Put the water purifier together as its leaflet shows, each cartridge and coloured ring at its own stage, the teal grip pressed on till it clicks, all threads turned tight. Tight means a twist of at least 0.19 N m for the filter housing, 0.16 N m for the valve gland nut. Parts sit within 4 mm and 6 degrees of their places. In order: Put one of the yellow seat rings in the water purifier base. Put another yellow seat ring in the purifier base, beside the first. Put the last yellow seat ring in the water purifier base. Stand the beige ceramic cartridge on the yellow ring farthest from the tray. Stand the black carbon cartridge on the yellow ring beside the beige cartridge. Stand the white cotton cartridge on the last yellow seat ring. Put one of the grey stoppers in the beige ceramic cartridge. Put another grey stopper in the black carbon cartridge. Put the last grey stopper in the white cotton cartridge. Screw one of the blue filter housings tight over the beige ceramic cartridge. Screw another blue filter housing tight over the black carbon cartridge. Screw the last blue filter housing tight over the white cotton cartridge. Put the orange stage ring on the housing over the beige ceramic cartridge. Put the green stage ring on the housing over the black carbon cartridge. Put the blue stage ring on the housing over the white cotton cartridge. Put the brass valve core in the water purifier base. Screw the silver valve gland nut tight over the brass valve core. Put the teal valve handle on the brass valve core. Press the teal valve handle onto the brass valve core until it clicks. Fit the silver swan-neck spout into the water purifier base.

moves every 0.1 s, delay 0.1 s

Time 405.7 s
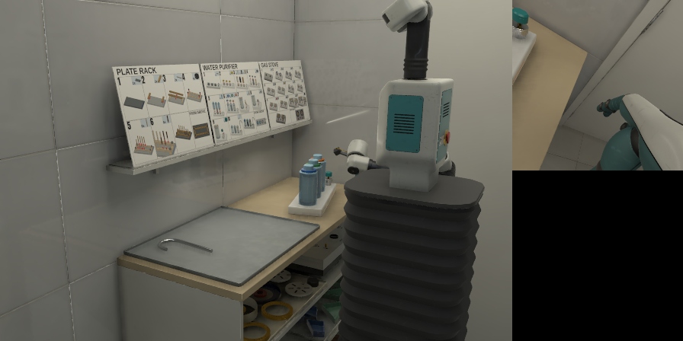C514 R611643737497600508565496576096t515488623i524606624m506606626r490540566l478540559e666610677

hold
hold
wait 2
R498500500
R497501500
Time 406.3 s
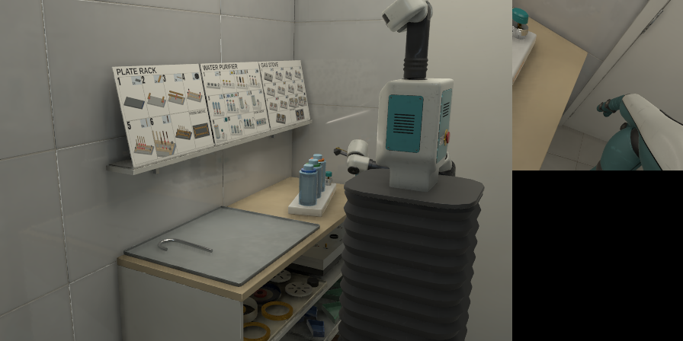C514 R611643737497600508565496576096t515488623i524606624m506606626r490540566l478540559e666610677

R497500500
hold
hold
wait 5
B501504504
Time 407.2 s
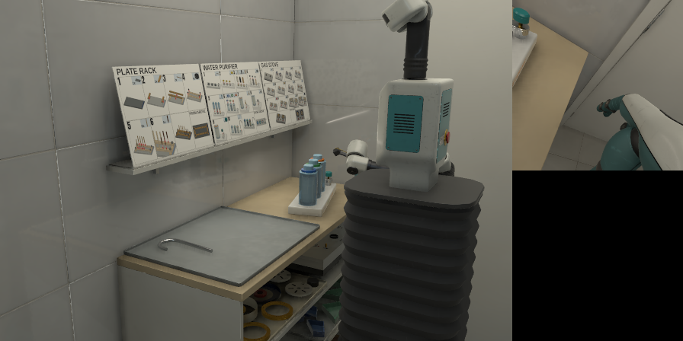C514 R611643737497600508565496576096t515488623i524606624m506606626r490540566l478540559e665610676

B503515513
B504529525
B506542537
B507552546
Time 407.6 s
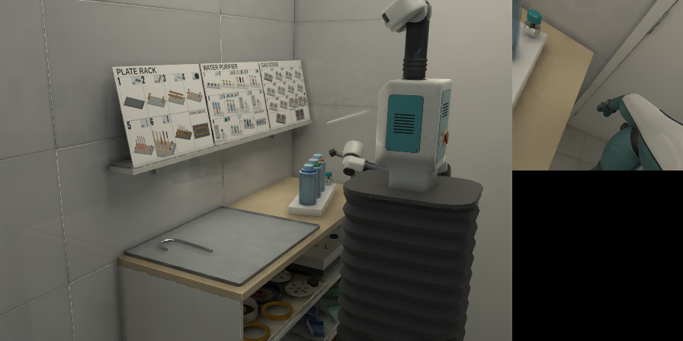C514 R599643732496600507561496579096t515488623i524606624m506606626r490540566l478540559e653611670

B508559552
B508563555
B508563556
B507559553
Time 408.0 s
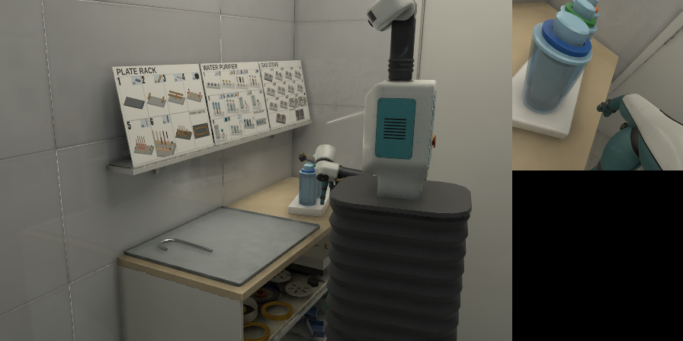C514 R564643707496600507548496587096t515488623i524606624m506606626r490540566l478540559e626610656

B506552547
B506543538
B505530527
B503517516
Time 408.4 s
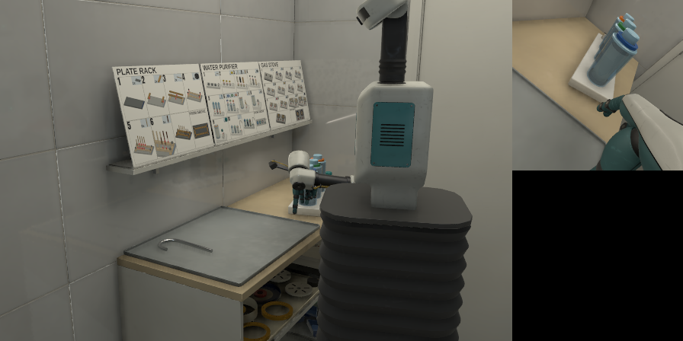C514 R538643683495600507537495593096t515488623i524606624m506606626r490540566l478540559e609610643

B502508508
B506511511
B512522522
B519535534
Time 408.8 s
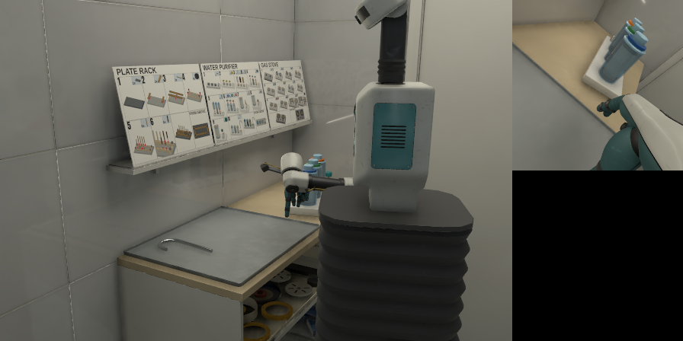C514 R532644679494600506533497594096t515488623i524606624m506606626r490540566l478540559e602610639

B524545544
B527552551
B529557555
B529557555
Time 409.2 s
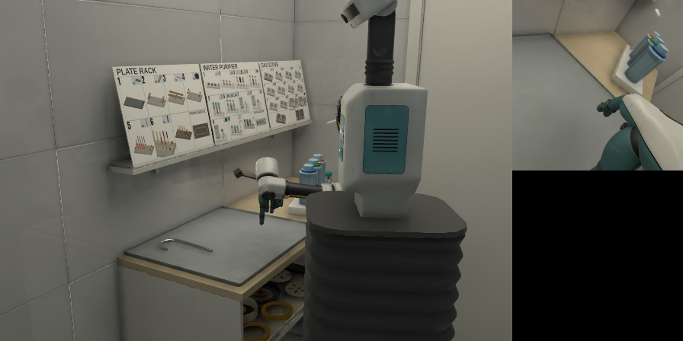C514 R501643651494600506520496598096t515488623i524606624m506606626r490540566l478540559e575611621

B527554553
B525549548
B521541541
B516530531
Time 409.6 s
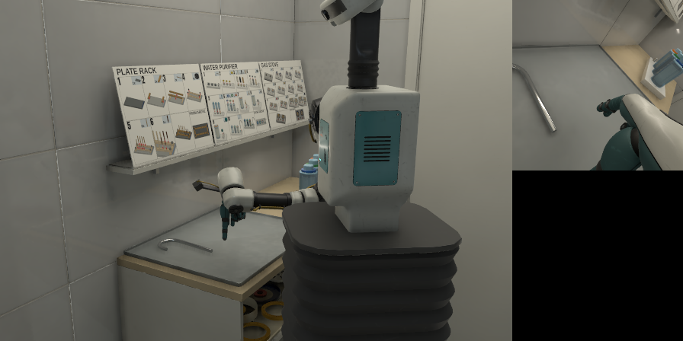C514 R474643619493600505506496600096t515488623i524606624m506606626r490540566l478540559e553610602

B510518518
hold
hold
hold
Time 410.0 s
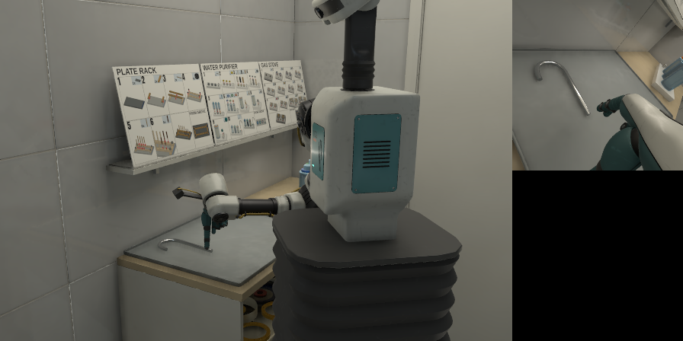C514 R466643608493600505501495600096t515488623i524606624m506606626r490540566l478540559e548610597

hold
hold
hold
hold
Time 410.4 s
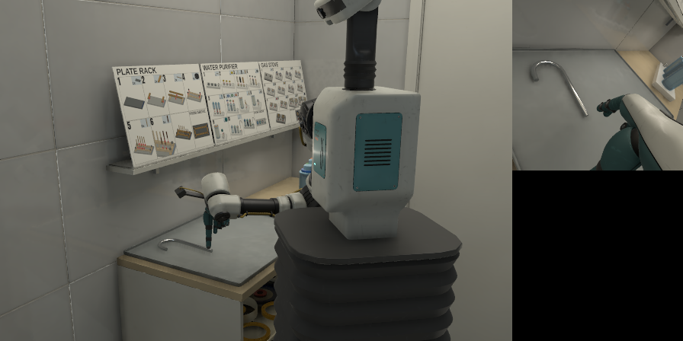C514 R467643609493600504501496600096t515488623i524606624m506606626r490540566l478540559e548610596

hold
hold
hold
hold
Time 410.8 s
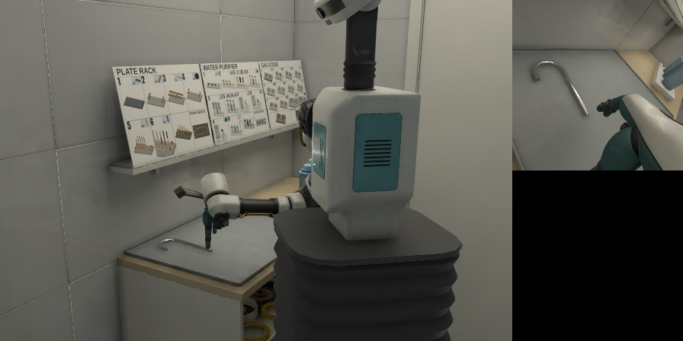C514 R467643609493600504501496600096t515488623i524606624m506606626r490540566l478540559e548610597

hold
hold
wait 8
R495503507500504501500
R490507515501509502500
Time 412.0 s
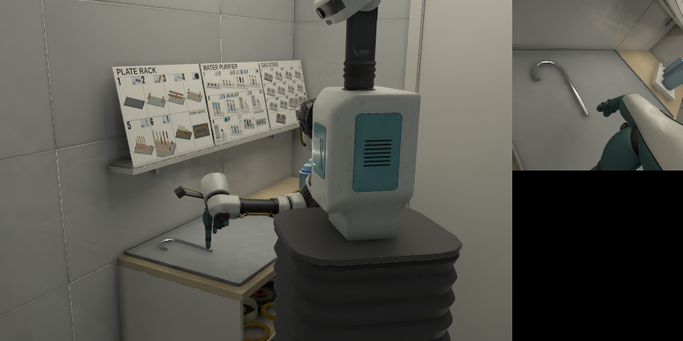C514 R467643609492600504502496600096t515488623i524606624m506606626r490540566l478540559e547610597

R484511525501514502500
R479514530501517503500
R474515534501519503500
R470515536501519503500
